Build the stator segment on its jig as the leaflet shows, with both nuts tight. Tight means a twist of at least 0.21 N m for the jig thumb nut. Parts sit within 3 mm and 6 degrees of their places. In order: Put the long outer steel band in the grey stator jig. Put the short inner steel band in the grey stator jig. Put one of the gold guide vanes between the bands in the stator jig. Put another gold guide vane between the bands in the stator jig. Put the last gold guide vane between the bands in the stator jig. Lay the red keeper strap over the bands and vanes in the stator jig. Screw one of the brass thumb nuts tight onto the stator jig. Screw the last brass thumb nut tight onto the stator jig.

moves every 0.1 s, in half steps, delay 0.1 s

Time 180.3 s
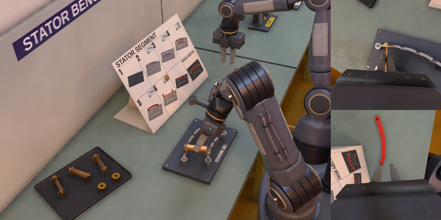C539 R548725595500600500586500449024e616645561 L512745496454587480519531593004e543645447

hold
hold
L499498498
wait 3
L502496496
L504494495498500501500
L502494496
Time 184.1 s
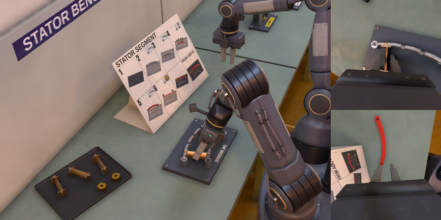C539 R548725595500600500586500449024e616645561 L512751496454586479518532593023e541646451

L485430496500506500500
L464422491500512500500
L434440483500518500500
L410468478500520500500
L397486476500520500500
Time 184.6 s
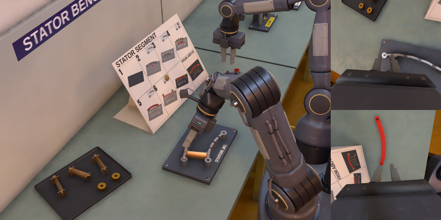C539 R548725595500600500586500449024e615645561 L498736493452587485530532590023e543644437

L398494477500520500500
R502498499 L399498476501522502500
L399500476501522502500
L398500477500522500500
L395500477500522500500
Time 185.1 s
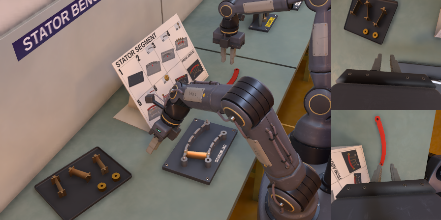C539 R548725595500600500586500449024e616645561 L470735487451587495547531582023e537647433

L398498477501520502500
L399498476501520502500
L398498477501522502500e451532486
L399498476501522502500
L398498477500522500500
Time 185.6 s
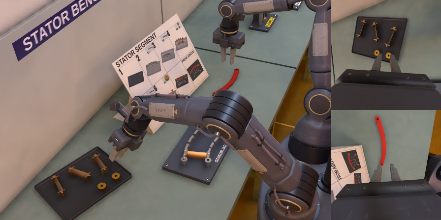C539 R548725595500600500586500449024e616645561 L442735480451587505562531572023e525654429

L400498478500520500500
L400498478501520502500
L398498477501522502500
L398500477500522503500
L403508478500520503500
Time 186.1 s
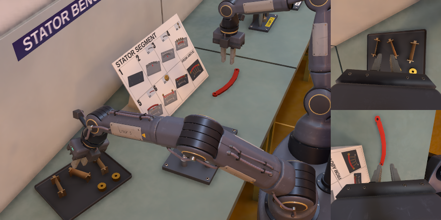C539 R548725595500600500586500449024e616645561 L414735474453587515575531558023e509670428

L416524482500520500500
L436540487500518500500
L468542493
L490534497500504503500
L502516499
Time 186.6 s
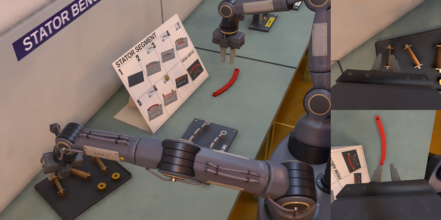C539 R548725595500600500586500449024e616645561 L399745470455587520582531548023e499687430

hold
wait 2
L503498500
L503500500
L501514502
L501528502
